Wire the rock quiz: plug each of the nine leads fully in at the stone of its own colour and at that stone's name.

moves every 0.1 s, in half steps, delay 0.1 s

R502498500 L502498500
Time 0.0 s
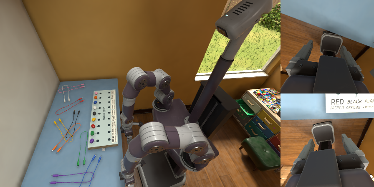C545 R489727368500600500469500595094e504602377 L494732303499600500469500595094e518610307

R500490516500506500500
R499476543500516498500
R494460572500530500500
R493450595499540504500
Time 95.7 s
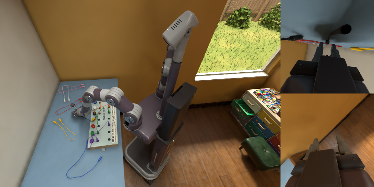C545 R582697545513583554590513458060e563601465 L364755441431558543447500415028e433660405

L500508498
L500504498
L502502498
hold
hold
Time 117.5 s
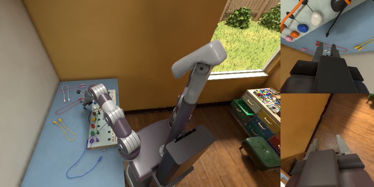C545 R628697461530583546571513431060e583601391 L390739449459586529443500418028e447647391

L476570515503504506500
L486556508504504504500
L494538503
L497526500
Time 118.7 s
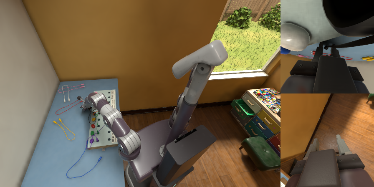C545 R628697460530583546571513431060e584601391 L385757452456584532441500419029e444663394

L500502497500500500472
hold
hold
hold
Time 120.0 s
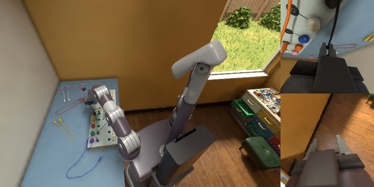C545 R628697460530583546571513431060e583601391 L398736453456588518421472445011e456644396

L584422491446550511500
L577438464446550511500
L570454437445550512500
L565472412445550512500
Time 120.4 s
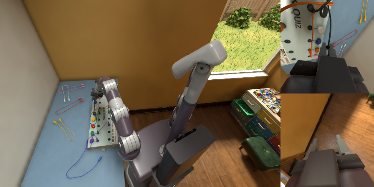C545 R628697461530583546571513431060e583601391 L414722449451587501413452491011e468632395

L560482396445550512500
L559486389445550512500
L559488389445550512500
L560492390443550514500
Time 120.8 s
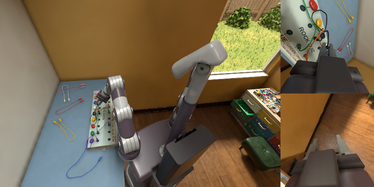C545 R629697460530583546571513431060e584601391 L427719428441580489424450541011e478622389

L560496390443550514500
L562498392445548512500
L563502393445548512500
L563510399446548514500
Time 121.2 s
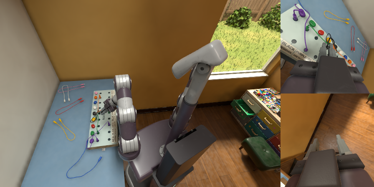C545 R629697460530583546571513431060e584601391 L440718407428568483451468581011e488617386

L557522407448548512500
L542552431456538509500
L526578455470526507500
L513576476483514503500
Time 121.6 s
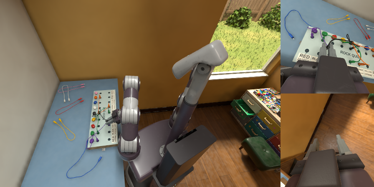C545 R629697460530583546571513431060e584601391 L450726391418556486480495598011e499628394

L504558490
L501532496499502499500
L500510497
hold
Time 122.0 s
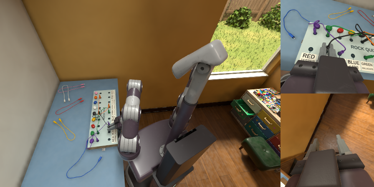C545 R628697461530583546571513431060e584601391 L451737389417554487485500599011e500636399

hold
Re500502500 L499500499503500489500e484480496
L499502499506500475500
L499504499506500469500
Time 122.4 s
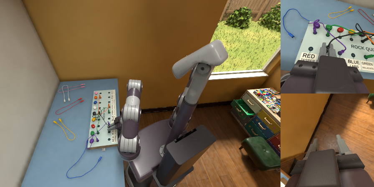C545 R629697461530584546571513431060e583602391 L451737389420559488485500599011e497632397

L500504497505500470500
L500502497503500480500
hold
hold
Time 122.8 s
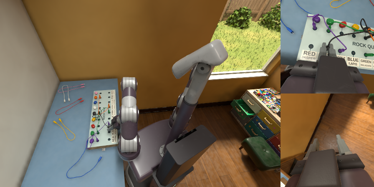C545 R628697460530583546571513431060e583602390 L451737389432572490485499599011e491627393

L500498500
hold
L499504499
L499510499
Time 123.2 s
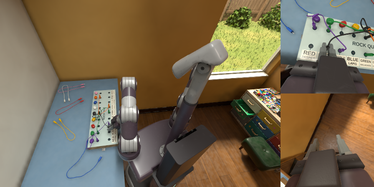C545 R629697460530583546571513431060e583602390 L451737389432572490485499599011e491627393

L499512499
L500512500
L499512499
L500510497
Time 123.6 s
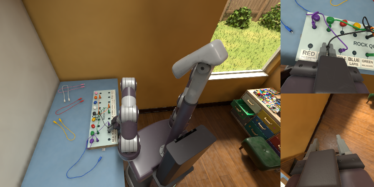C545 R629697460530583546571513431060e583602390 L451740389431572490485499599011e491630395

L500510497
L499508499
L500506500
hold
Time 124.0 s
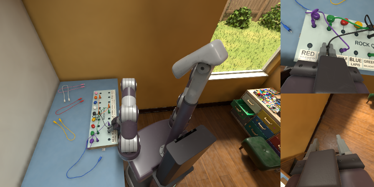C545 R629697460530583546571513431060e583602390 L451742389431572490485499599011e491632396

hold
hold
L500510497
L500518497
L500522497
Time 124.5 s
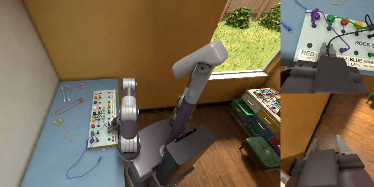C545 R629697460530583546571513431060e583602391 L451743389431572490485499599011e491633397

L500528497
hold
L496502501500500500500
hold
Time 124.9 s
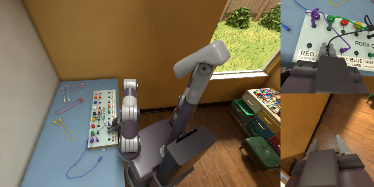C545 R629697460530583546571514431060e584602391 L451743389429569490485498599012e492634398

hold
hold
hold
L496510501503500494500
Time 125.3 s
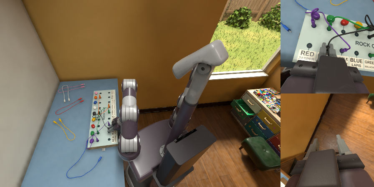C545 R629697460530583546571513431060e583602390 L451743389429570490485499599012e492634397

L494518500503500489500
L494518500502502490500
hold
L499508501500500503500
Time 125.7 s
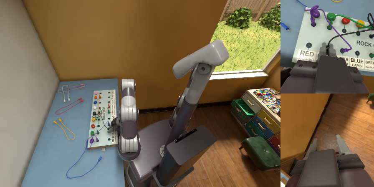C545 R629697460530583546571513431060e583602391 L451745389433573491485499599012e490633397

L500508500500500511500
L501508501498500516500
L501508501498500513500
L501508501500500508500
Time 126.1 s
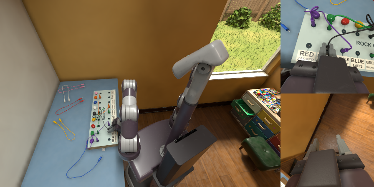C545 R629697460530583546571513431060e583602391 L451744389427567490485499599012e494637400

hold
L501508501501500496500
L499508501502500487500
L499508501502502487500
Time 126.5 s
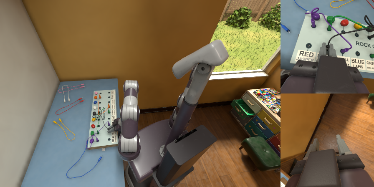C545 R629697460530583546571513431060e583602391 L451744389426566489485498599012e493637399

hold
hold
L501512501503500492500
L503516500502500487500
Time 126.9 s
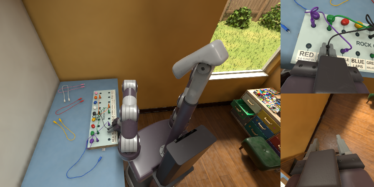C545 R629697460530583546571513431060e583602390 L450745389428569490485499599012e492636399

L503518500
hold
hold
L503510500
L503502500
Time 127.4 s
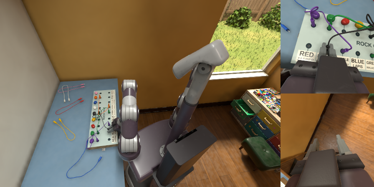C545 R629697460530583546571513431060e584602391 L450745389429570490485499599012e492636399

L503500500
hold
hold
hold
L503500500500500497513
